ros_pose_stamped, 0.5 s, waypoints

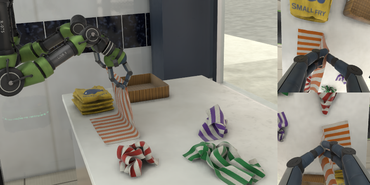R 480 -149 243, 21 0 -98, -97 13 -20, 0, tips 0 -8 145, 12 3 146, -12 4 145. L 478 127 261, 21 -1 -98, 97 14 20, 0, tips 0 10 144, 12 1 145, -12 -2 146. Base. Camera 143 -1486 644, 28 91 -30, 95 -30 -5
right_pose: {position: {x: 0.4802, y: -0.1489, z: 0.2429}, orientation: {x: -0.656, y: 0.748, z: -0.067, w: 0.079}}
right_gripper: {position: 0.0000}
right_thumb: {thumb_x: 0.0000, thumb_y: -0.0084, thumb_z: 0.1448}
right_index: {index_x: 0.0115, index_y: 0.0033, index_z: 0.1464}
right_middle: {middle_x: -0.0115, middle_y: 0.0042, middle_z: 0.1455}
left_pose: {position: {x: 0.4783, y: 0.1270, z: 0.2610}, orientation: {x: 0.651, y: 0.752, z: 0.066, w: 0.081}}
left_gripper: {position: 0.0000}
left_thumb: {thumb_x: 0.0000, thumb_y: 0.0097, thumb_z: 0.1438}
left_index: {index_x: 0.0115, index_y: 0.0011, index_z: 0.1451}
left_middle: {middle_x: -0.0115, middle_y: -0.0015, middle_z: 0.1456}
base: {forward: 0.0000, left: 0.0000, turn_left: 0.000}

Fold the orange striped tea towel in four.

right_pose: {position: {x: 0.4802, y: -0.1489, z: 0.2069}, orientation: {x: -0.655, y: 0.748, z: -0.069, w: 0.081}}
right_thumb: {thumb_x: 0.0000, thumb_y: 0.0147, thumb_z: 0.1312}
right_index: {index_x: 0.0115, index_y: -0.0158, index_z: 0.1360}
right_middle: {middle_x: -0.0115, middle_y: -0.0123, middle_z: 0.1367}
left_pose: {position: {x: 0.4764, y: 0.1276, z: 0.2250}, orientation: {x: 0.651, y: 0.752, z: 0.066, w: 0.081}}
left_thumb: {thumb_x: 0.0000, thumb_y: -0.0100, thumb_z: 0.1331}
left_index: {index_x: 0.0115, index_y: 0.0158, index_z: 0.1371}
left_middle: {middle_x: -0.0115, middle_y: 0.0152, middle_z: 0.1367}
base: {forward: 0.0005, left: 0.0000, turn_left: 0.000}
